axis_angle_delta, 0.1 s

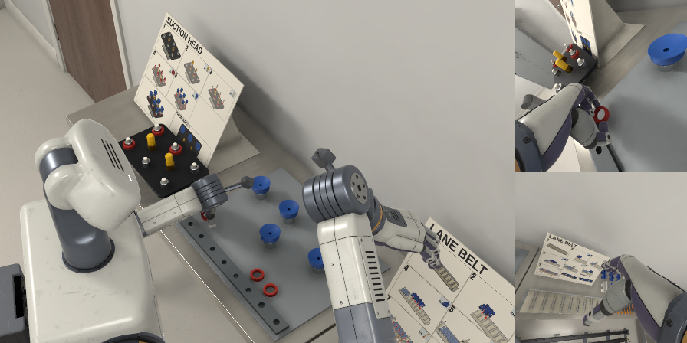R 500 -118 519, 0 0 -100, 100 0 0, 96, tips 15 -12 123, 21 106 124, 4 106 125, -13 107 122, -28 104 102. L 313 508 17, 0 -1 -100, 12 -99 1, 17, tips 17 -24 106, 17 -68 107, 6 -44 70, -10 -40 62, -21 -40 56. Base. Camera 122 -775 1445, 18 69 -70, 96 -28 -3

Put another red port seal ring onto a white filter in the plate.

right position: 0.0 0.0 0.0; thumb: 0.0 0.0 0.0
left position: 0.1 2.4 3.0; rotation: 0.01 0.00 -1.00 8.3; gripper: 0.2; thumb: 0.1 -0.5 -0.1; index: 0.1 0.6 -0.1; middle: 0.0 0.0 -0.3; ring: 0.0 0.0 -0.3; little: 0.0 0.0 -0.1
base: 0.0 0.0 0.0
